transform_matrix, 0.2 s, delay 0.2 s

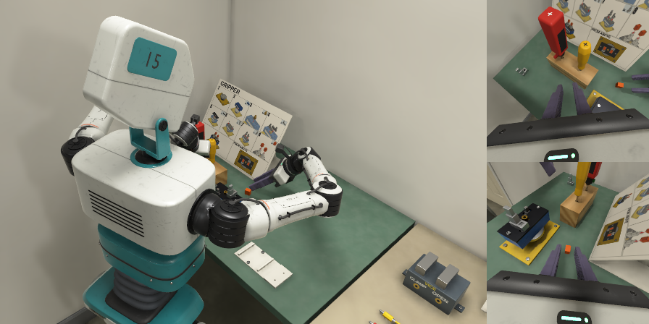R 553 -48 62, -9 71 -69, 99 11 0, 34. L 446 150 145, 50 25 -83, 46 -89 0, 25. Base. Camera -569 -616 1068, 71 39 -59, 51 -86 4
right matrix: -0.077 0.993 -0.085 0.553 0.690 0.115 0.715 -0.048 0.720 -0.003 -0.694 0.062; gripper: 0.034
left matrix: 0.734 0.455 0.503 0.446 0.379 -0.890 0.253 0.150 0.563 0.004 -0.826 0.145; gripper: 0.025
base: 0.000 0.000 0.000

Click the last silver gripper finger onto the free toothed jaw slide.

right matrix: -0.077 0.993 -0.084 0.553 0.689 0.114 0.716 -0.048 0.721 -0.003 -0.693 0.063
left matrix: 0.594 0.708 0.382 0.456 0.596 -0.706 0.382 0.226 0.540 0.001 -0.842 0.126; gripper: 0.053
